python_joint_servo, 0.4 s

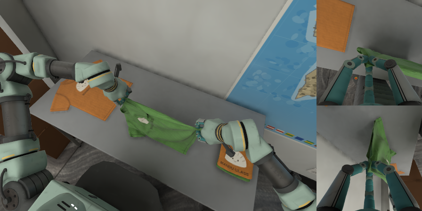R joints 109 55 -86 117 -104 88 94, 484 -180 285, 32 38 -87, -59 80 13, 1, tips 0 -8 147, 7 5 148, -8 5 147. L joints 124 42 -103 117 -113 99 0, 482 180 285, 35 0 -94, 68 -69 25, 2, tips 0 7 147, 7 -5 148, -10 -6 146. Torso joints 259. Base. Camera 160 -128 888, 49 21 -85, 43 -90 3
right.servo_j([1.899, 0.960, -1.494, 2.035, -1.820, 1.532, 1.643])
right.gripper.move(0.001)
right.move_thumb(0.000, -0.008, 0.147)
right.move_index(0.007, 0.005, 0.148)
right.move_middle(-0.008, 0.005, 0.147)
left.servo_j([2.164, 0.725, -1.789, 2.046, -1.972, 1.731, -0.005])
left.gripper.move(0.002)
left.move_thumb(0.000, 0.007, 0.147)
left.move_index(0.007, -0.005, 0.148)
left.move_middle(-0.010, -0.006, 0.146)
torso.move(0.259)
base.move(0.000, 0.000, 0.000)

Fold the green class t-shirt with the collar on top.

right.servo_j([1.782, 0.928, -1.520, 1.951, -1.903, 1.404, 1.617])
right.gripper.move(0.030)
right.move_thumb(0.000, 0.017, 0.131)
right.move_index(-0.024, -0.014, 0.121)
right.move_middle(0.021, -0.012, 0.122)
left.servo_j([2.048, 0.701, -1.831, 1.980, -2.097, 1.621, 0.026])
left.gripper.move(0.027)
left.move_thumb(0.000, -0.016, 0.132)
left.move_index(-0.023, 0.013, 0.121)
left.move_middle(0.018, 0.011, 0.124)
